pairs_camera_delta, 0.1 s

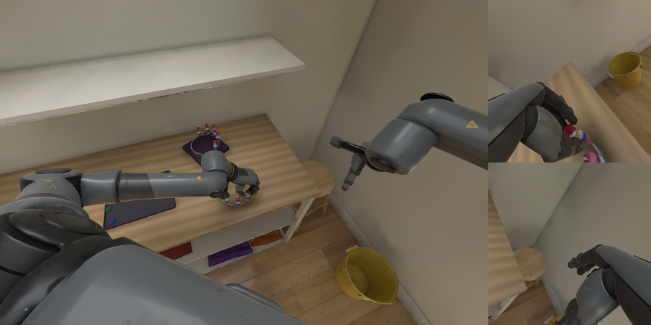R 306 26 527, 0 63 78, 61 -62 50, 96, tips 17 -13 122, 29 106 123, 6 107 125, -18 107 121. L 12 114 728, -1 63 78, -94 26 -22, 20, tips 17 -29 124, 25 -65 125, 6 -64 124, -13 -40 66. Camera 1501, 0 -63 -78

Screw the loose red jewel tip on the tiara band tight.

R: position x=+0 y=+0 z=+0 | L: position x=+2 y=-1 z=+0 rotation rx=+0.5 ry=-15.6 rz=-20.0 grip=+1 thumb thumb_x=+0 thumb_y=+0 thumb_z=+0 index index_x=+0 index_y=+0 index_z=+0 middle middle_x=+0 middle_y=+0 middle_z=+0 ring ring_x=+0 ring_y=+0 ring_z=+0
